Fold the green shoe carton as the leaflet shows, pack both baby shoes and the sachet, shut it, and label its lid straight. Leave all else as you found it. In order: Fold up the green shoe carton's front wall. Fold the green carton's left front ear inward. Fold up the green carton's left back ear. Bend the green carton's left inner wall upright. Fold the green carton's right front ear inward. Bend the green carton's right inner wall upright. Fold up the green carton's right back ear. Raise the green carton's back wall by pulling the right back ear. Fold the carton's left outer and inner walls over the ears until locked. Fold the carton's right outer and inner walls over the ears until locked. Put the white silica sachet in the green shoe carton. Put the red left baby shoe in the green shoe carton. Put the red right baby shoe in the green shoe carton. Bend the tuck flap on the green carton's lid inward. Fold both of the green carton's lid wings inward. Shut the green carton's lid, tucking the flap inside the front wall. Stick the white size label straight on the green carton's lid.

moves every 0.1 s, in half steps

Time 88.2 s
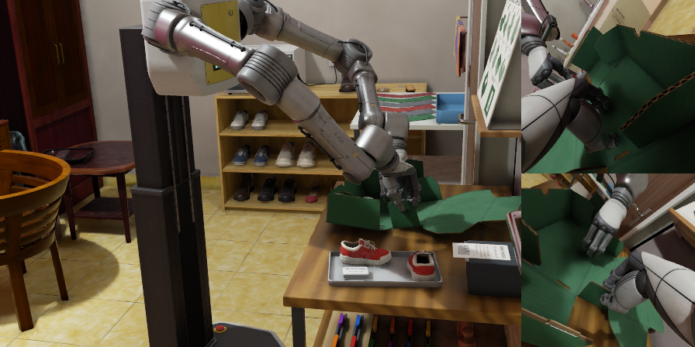C518 R589657648525596491554493584000t517542634i524555635m506558634r489558631e506559595 L592669689522596484544505590046t514480633i525417635m506418635r489416631e575579792

R467494522477496474500t501517493r500498499
R466498524477496474500t501517494
R464500525477496474500t501517494i498490496 Lt500498501
R466506524478496473500t501517494r500499500 Lt500499501i499502501
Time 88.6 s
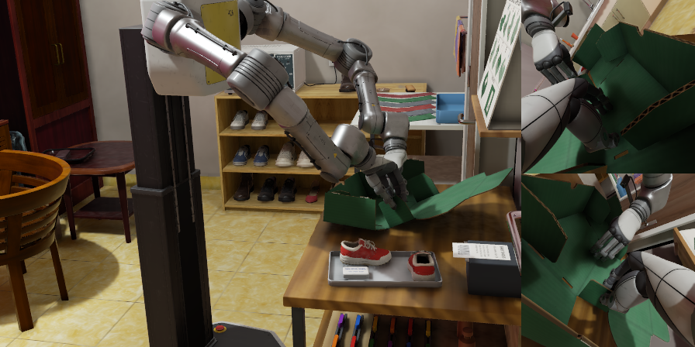C518 R584655651541588478552497586000t517542634i524556635m506557634r489558630e501560592 L592669689522596484544505590045t514480633i525418635m506418635r489416631e575579792

R466510524478494473500t501517493 Li500500501
R466518524478494473500t501517493i498489495m500497499 Lt500500501m500499501
R467522522477494474500t500517493e485544506
R468528521479494475500t500516494m500498500e487546510 Lt500501501
